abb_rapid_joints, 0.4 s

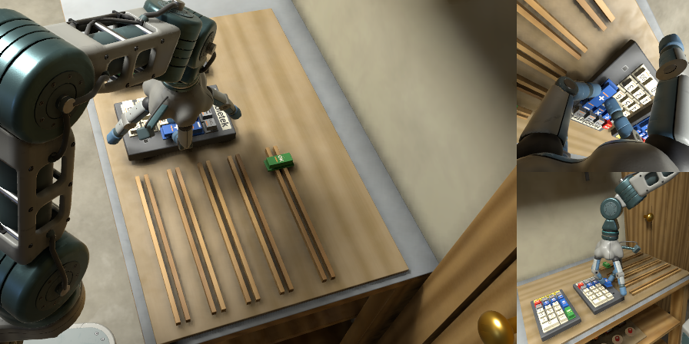R joints -1 -49 8 117 -14 47 -43, 410 316 64, -5 20 -98, -23 95 21, 14, tips 0 -17 157, 107 0 151, 0 16 157, -108 0 150. Torso joints 529. Camera 406 -336 865, 14 56 -82, 99 -10 10
MoveAbsJ [-1.1,-48.6,8.2,117.1,-14.0,46.6,-42.8], vmax, fine, tool0;
g_MoveTo 14.4;
Set_thumb [0.0,-17.0,156.6];
Set_index [106.6,0.0,151.2];
Set_middle [0.0,16.4,157.2];
Set_ring [-107.6,0.0,150.5];
Set_torso [528.9];

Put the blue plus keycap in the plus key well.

MoveAbsJ [-1.1,-48.9,8.8,117.9,-13.6,45.2,-43.1], vmax, fine, tool0;
g_MoveTo 0.0;
Set_thumb [0.0,-13.7,155.3];
Set_index [106.5,0.0,151.3];
Set_middle [0.0,11.3,155.0];
Set_ring [-107.2,0.0,150.1];
